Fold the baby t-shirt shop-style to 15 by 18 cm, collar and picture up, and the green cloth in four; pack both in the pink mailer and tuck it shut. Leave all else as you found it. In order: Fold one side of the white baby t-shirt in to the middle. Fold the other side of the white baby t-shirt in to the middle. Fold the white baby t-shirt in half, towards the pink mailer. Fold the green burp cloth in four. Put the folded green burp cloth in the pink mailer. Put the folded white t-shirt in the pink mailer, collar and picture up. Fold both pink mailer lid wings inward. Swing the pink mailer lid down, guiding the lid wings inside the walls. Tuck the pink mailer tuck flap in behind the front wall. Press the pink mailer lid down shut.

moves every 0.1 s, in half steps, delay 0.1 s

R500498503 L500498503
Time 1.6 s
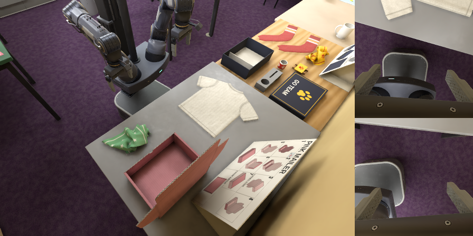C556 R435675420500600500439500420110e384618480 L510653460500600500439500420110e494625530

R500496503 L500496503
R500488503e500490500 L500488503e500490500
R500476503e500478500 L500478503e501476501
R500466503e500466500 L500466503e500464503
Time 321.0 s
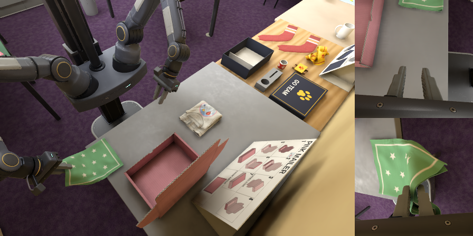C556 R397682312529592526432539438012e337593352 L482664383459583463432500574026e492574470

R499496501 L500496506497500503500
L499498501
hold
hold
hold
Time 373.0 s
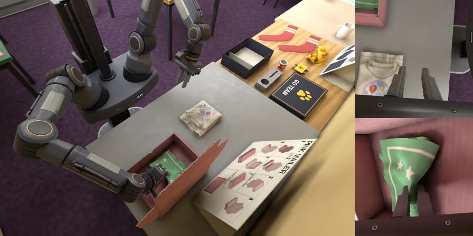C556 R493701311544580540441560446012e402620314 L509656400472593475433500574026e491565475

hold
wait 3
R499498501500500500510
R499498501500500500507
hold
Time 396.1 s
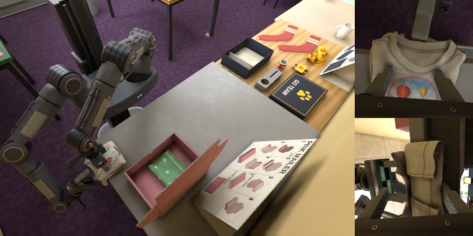C556 R413708319572450547537586534085e343675330 L420703325500600500433500574070e452606386

R489496492503500497494
R489494492503500497500e500512506
R489494492503500497497e499514507
R490494493e494514511
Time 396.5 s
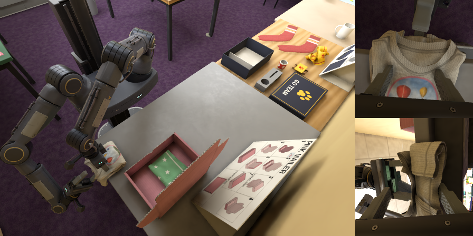C556 R411708317571448546539585536078e343677330 L420703325500600500433500574070e452606386

R493492496501500499500e493514513
R496490499e494508509
R500490503500498497495
R503488506
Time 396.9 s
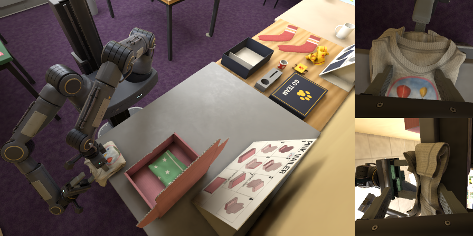C556 R409706315571446546540584537075e341679332 L420703325500600500433500574070e452606386

R506488508
R506486508501500499500
R506488506500498497495
R506488506499498499500
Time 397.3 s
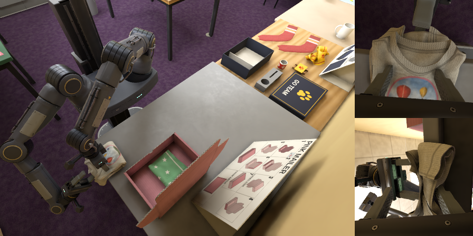C556 R410704316570445546541583537070e341678332 L420703325500600500433500574070e452606386

R506486506
R504486507497500503500
R504486507497498503495
R504488507496498501500
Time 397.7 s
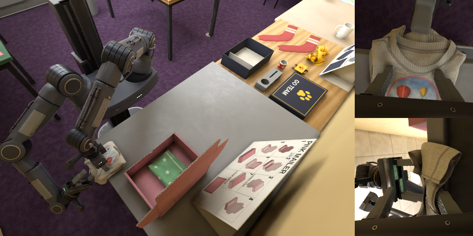C556 R411702317569445547541584537065e340676332 L420703325500600500433500574070e452606386

R506492508494498503497
R506494508489498509500
R506494508485496516496
R509496508480494520500
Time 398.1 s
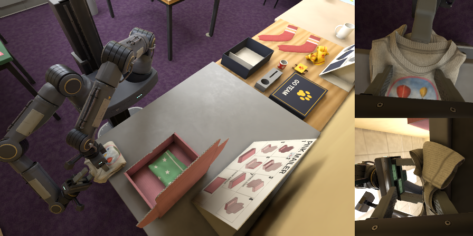C556 R412700318570448550538586535057e339672331 L420703325500600500433500574070e452606386

R509496508478494520497
R507498510478494520500
R506498508478494520497
R506498508480494520500
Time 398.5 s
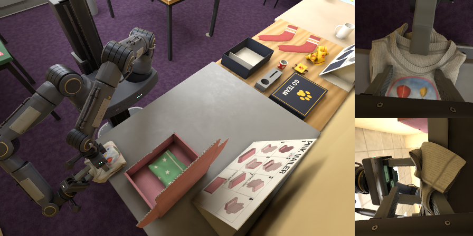C556 R414700320574468560523595522050e337662328 L420703325500600500433500574070e452606386

R507498507482496519500
R506500508482496519500
R506500508482496519495
R504500507482496519500
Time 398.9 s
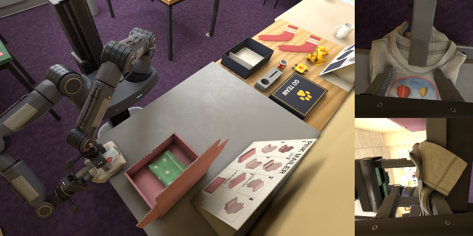C556 R415700321575487565510599509047e337653326 L420703325500600500433500574070e452606386

R504500504482498519500
R501500504489498511500
hold
hold
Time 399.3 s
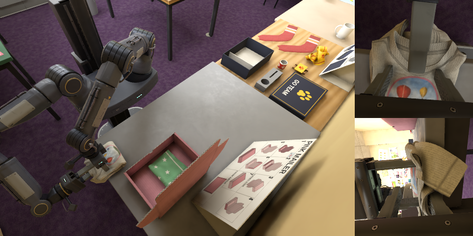C556 R416700321574503567498600498042e337644326 L421703325500600500433500574070e452606386

R500498500
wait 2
R500498503
hold
L503500506
L507500510
L516500515
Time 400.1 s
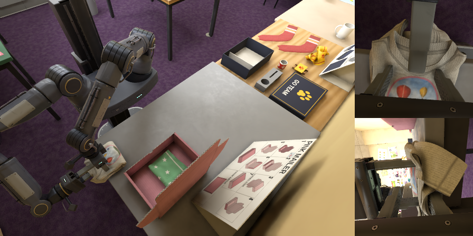C556 R416700321574503568498600498042e337644325 L421703325500600500433500574070e452606386

L524500521
L530500526
L532502531
L534500533
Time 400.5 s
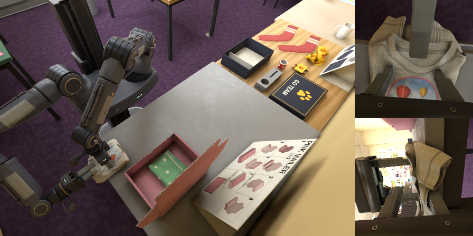C556 R416700321574503568498600498042e337644325 L425703329500600500433500574070e455602387

L537500536
L542500538
L540500536
L539500535
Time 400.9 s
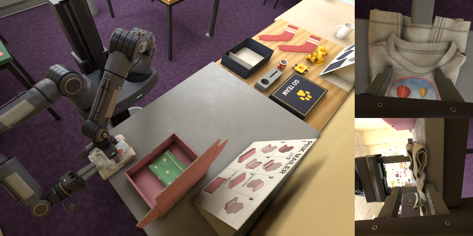C556 R416700321574503568498600498042e337644325 L432703335500600500432500574070e461597391

L534500533
L530500529
R500498503499500501506 L526500525
L520500520
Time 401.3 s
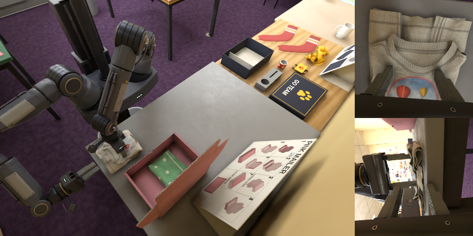C556 R416700321574503568498600498042e337644325 L438703341500600500433500574070e465593394

R500500503500500500511 L513500513500498500500
R500502503501500499500 L507500507500490500500
R500504500501500499506 L504500504500478500500
R500502500501500499500 L500500503500468500500
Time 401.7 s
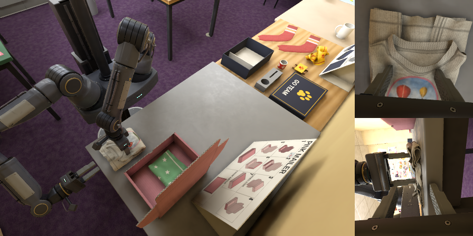C556 R416701321574503568498600498053e337644325 L441703344500600500431500572070e467591395

R499504501501500499505 L500500503500462500500
R499504504 L500500503500458500500
R500504503501500499506 L501500501500452500500
R499502501 L499500501500448500500
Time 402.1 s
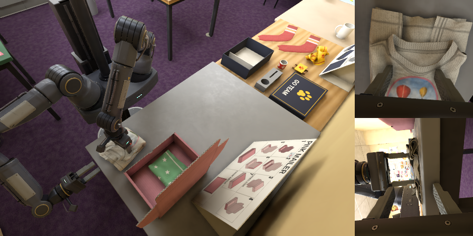C556 R416702321574502568499600499064e337646325 L441703344500600500415500553070e464590395

R499502501501500499505 L500500500499444499500
R499502501 L499500501499440499500
L500500503499438501500
R501500501 L500500503499436501500
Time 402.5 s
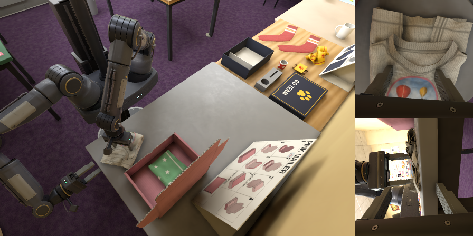C556 R415703321574500568499600500075e338647325 L441703344501600500401501517070e460589396

L501500501500432500500
L499500501500430500500
L500500500500430500500
L499500501500428500500
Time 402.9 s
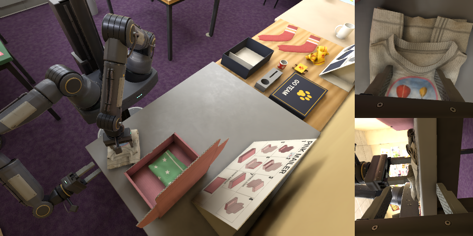C556 R416703321574500568499600500075e338648325 L441703344500600500404500471070e455588397

L499500501499428499500
L499500501499426499500
L501500501499426501500
L501500501499428501500
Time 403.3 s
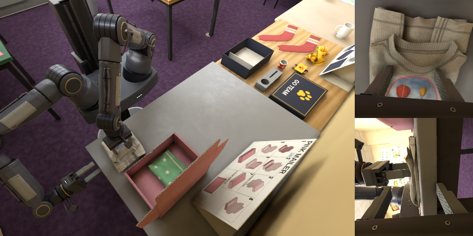C556 R416703321574500568499600500075e338648325 L441703344501600500430501428070e448588398

L501500501500428500500
L499500501500432500500
L499500501499432499500
L499500501499434499500
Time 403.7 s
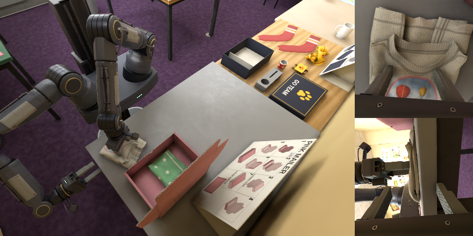C556 R416703321574500568499600500075e338648325 L441703344500600500473500404070e443589399

L499500501500434500500
L500500500499438501500
L501500501500442500500
L500500503500446500500
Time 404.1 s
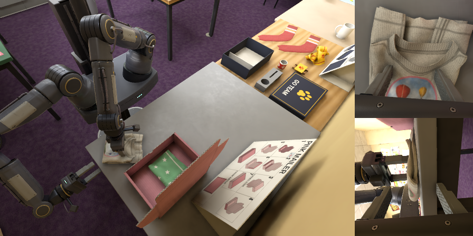C556 R416703321574500568499600500075e338648325 L441703344500600500518500402070e438590400

L499500501499448499500
L499500501499454499500
L499500501500458500500
L500500503499464501500
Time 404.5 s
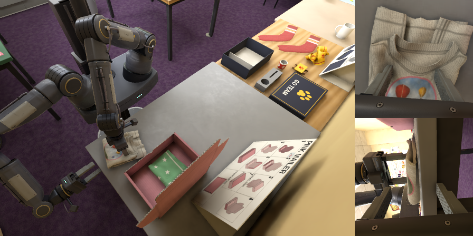C556 R416703321574500568499600500075e338648325 L441703344501600500550500414070e433591401

L500500503499470501500
L499500501500482500500
hold
hold
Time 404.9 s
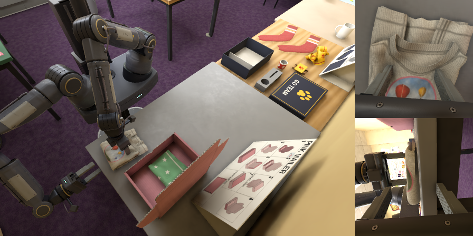C556 R416703321574500568499600500075e338648325 L441703344500600500567500426070e431592401

hold
hold
L496500499499496499500
L491500494499494499500
L486500489500492500500
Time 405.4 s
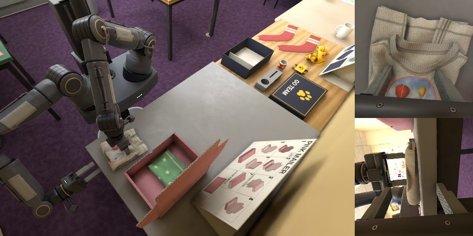C556 R416703321574500568499600500075e338648325 L441703344501600500569500427070e431592401

L480500483499492501500
L474500481499492501500
L471500478500494500500
L473500476500494500500
